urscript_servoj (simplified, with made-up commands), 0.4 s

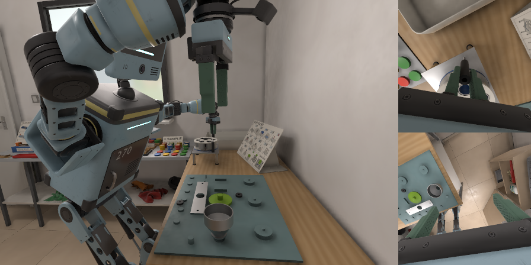R joints 155 34 -105 53 111 -114 20, 568 -348 494, 0 0 -100, 0 -100 0, 110. L joints 109 96 -83 61 -89 90 -153, 296 785 186, 0 0 -100, 88 -47 0, 19. Torso joints 400. Base. Camera 644 -705 517, -29 93 -21, 96 29 -4
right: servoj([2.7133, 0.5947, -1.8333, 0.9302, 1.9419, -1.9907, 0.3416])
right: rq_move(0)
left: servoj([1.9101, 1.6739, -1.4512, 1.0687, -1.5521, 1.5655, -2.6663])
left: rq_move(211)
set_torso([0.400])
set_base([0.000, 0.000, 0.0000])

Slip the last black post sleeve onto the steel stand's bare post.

right: servoj([2.7123, 0.5941, -1.8337, 0.9276, 1.9414, -1.9905, 0.3397])
left: servoj([1.8485, 1.6670, -1.5213, 1.0649, -1.4829, 1.4508, -2.6698])
left: rq_move(234)
set_base([0.000, 0.000, -0.0002])
